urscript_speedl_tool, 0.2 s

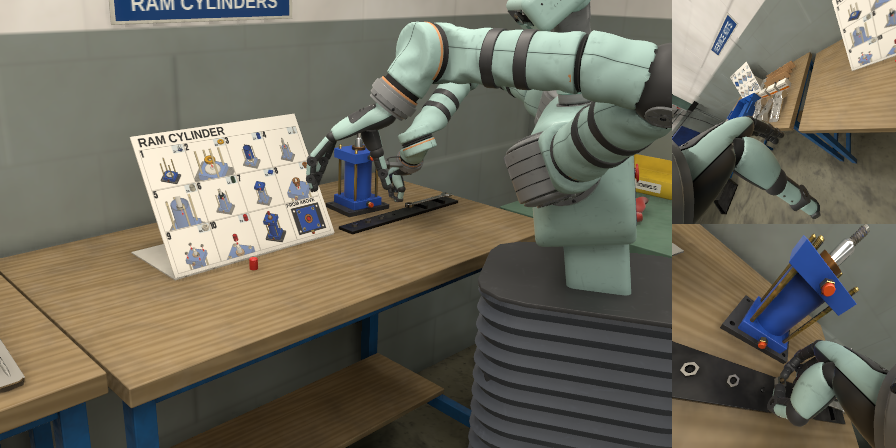R 155 532 1703, 0 100 0, -26 0 97, 3, tips 15 28 90, 16 49 91, 5 37 56. L 23 267 941, 0 100 0, 100 0 0, 81, tips 13 10 103, 18 -89 104, 3 -90 105. Base. Camera 576, 0 33 94, 100 -1 0

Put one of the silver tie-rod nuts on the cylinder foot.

speedl(in_tool([-0.001, -0.001, -0.027, 0.00, 0.00, 0.00]), a=5) # right
rq_move(255) # right
set_thumb([0.000, 0.000, 0.000]) # right
set_index([0.000, 0.000, 0.000]) # right
set_middle([0.000, 0.000, -0.008]) # right
speedl(in_tool([0.000, 0.000, 0.000, 0.00, 0.00, 0.00]), a=5) # left
rq_move(0) # left
set_thumb([0.000, 0.000, 0.000]) # left
set_index([0.000, 0.000, 0.000]) # left
set_middle([0.000, 0.000, 0.000]) # left
set_base([0.000, 0.000, 0.00])
